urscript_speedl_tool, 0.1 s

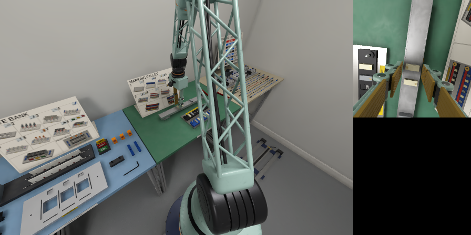R 14 632 779, 1 100 -1, -60 1 80, 45. Camera 717, 0 71 70, 100 0 0

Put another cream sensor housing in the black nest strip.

speedl(in_tool([0.002, 0.001, 0.041, 0.00, 0.00, 0.00]), a=5)
rq_move(190)
